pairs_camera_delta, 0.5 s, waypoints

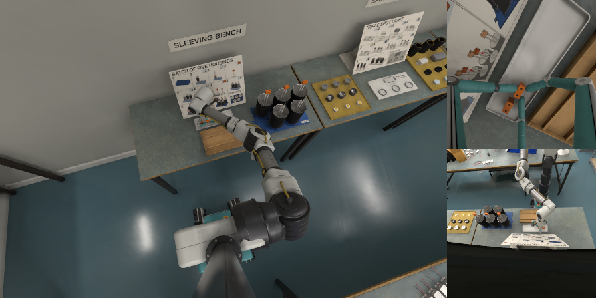R -99 -162 1313, 0 36 93, 30 89 -35, 19, tips 0 -17 167, 14 8 167, -13 8 166. Base. Camera 1159, 0 -36 -93

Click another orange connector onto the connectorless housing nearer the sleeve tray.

position x=+1 y=+2 z=+7 grip=-19 thumb thumb_x=+0 thumb_y=+14 thumb_z=-7 index index_x=-15 index_y=-10 index_z=-8 middle middle_x=+13 middle_y=-8 middle_z=-8 | base forward=+0 left=-1 turn_left=+0.0
